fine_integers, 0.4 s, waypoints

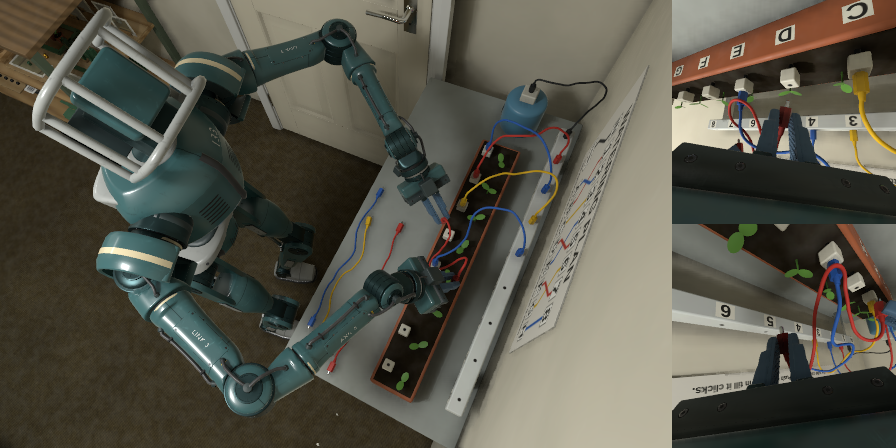R 636 -86 1012, 63 38 -67, -56 82 -7, 13. L 597 84 969, 55 -51 -66, 75 65 11, 14. Base. Camera 575 -380 2026, -20 35 -92, 97 21 -13
63587,-8560,101203,-7194,22071,2290,1251,59652,8442,96861,10094,20800,-3084,1360,0,0,0

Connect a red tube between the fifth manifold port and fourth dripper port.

72503,-7106,100760,-5691,20839,2908,9,61567,7810,96605,8077,20104,-3997,0,2,19,0
